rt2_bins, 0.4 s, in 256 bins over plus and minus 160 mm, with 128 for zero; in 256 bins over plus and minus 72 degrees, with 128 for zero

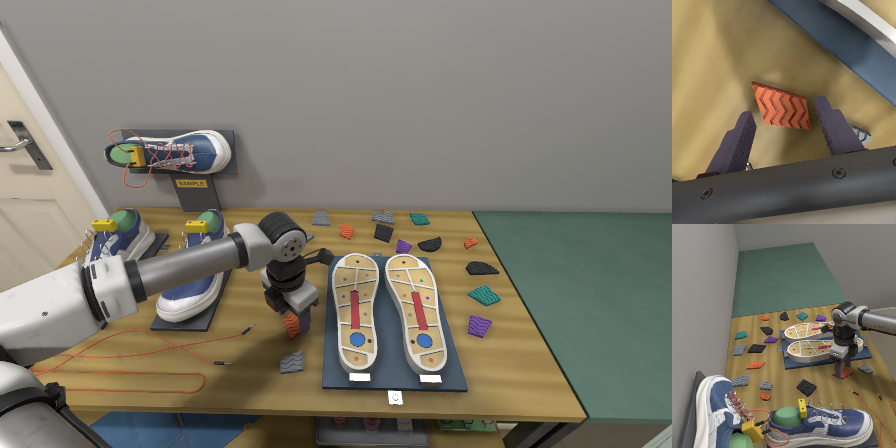R 622 -103 827, 0 0 -100, -92 -40 0, 59. Base. Camera 249 -35 1368, 72 -32 -62, -40 -91 0

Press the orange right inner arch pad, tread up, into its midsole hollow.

0 128 128 122 128 128 128 119 128 128 128
